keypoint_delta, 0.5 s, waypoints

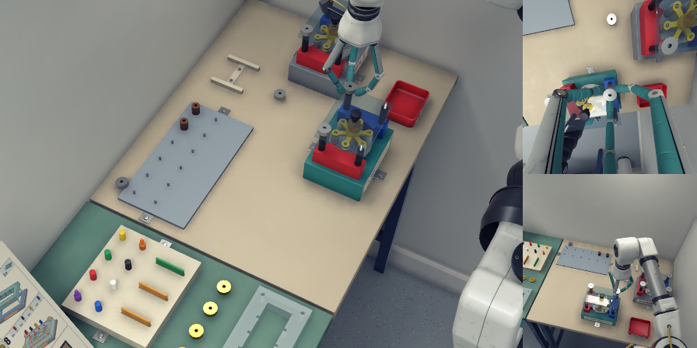R 228 1292 1210, 0 100 0, 92 0 39, 23, tips 0 -18 200, 17 8 200, -15 9 200. Base. Camera 1439, 3 80 60, 100 -4 0

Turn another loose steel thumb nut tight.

R500501500522499538480499462t500502500i494502499m501498499 B500500500
